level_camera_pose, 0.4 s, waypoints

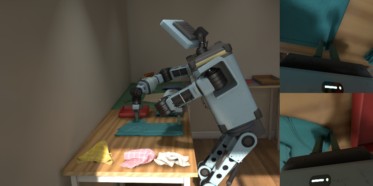R -55 635 1919, -1 100 -1, 14 1 99, 25. L 238 636 1800, 0 100 0, 13 0 99, 20. Base. Camera 1430, -1 22 98, 100 6 0
R486659730499600499514501599025 L560659700500600500513500599020 B500500500

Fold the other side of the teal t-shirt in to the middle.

R486659728500600499513501599012 L559660699500600500513500599010
